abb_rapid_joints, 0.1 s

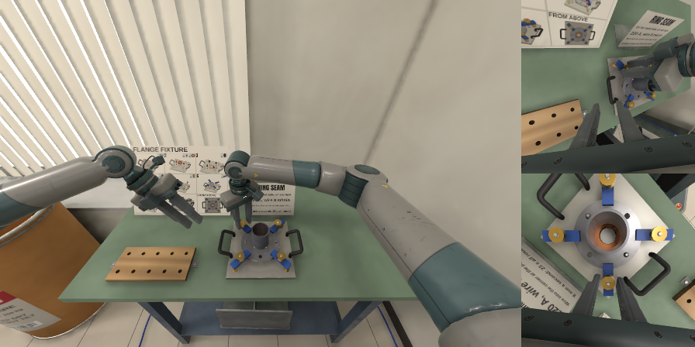R joints 81 8 -85 91 -99 94 46, 572 67 211, 0 0 -100, -59 80 0, 35. L joints 75 63 -70 121 105 -74 56, 501 215 306, 0 -51 -86, 1 -86 51, 35. Torso joints 707. Base. Head 0 35. Camera 144 2 749, 81 0 -58, 0 -100 0
T_ROB_R: MoveAbsJ [80.6,7.6,-85.0,91.0,-99.3,93.8,46.3], vmax, fine, tool0;
T_ROB_R: g_MoveTo 34.8;
T_ROB_L: MoveAbsJ [75.1,62.8,-69.5,121.3,104.7,-73.7,56.3], vmax, fine, tool0;
T_ROB_L: g_MoveTo 34.7;
Set_torso [707.1];
Set_base [0.0,0.0,0.0];
Set_head [0.0,35.4];

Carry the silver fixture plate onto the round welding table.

T_ROB_R: MoveAbsJ [81.6,7.6,-86.6,90.9,-98.2,92.6,18.4], vmax, fine, tool0;
T_ROB_L: MoveAbsJ [69.0,62.2,-69.9,120.9,105.1,-62.7,52.6], vmax, fine, tool0;
Set_base [0.0,-0.1,0.0];
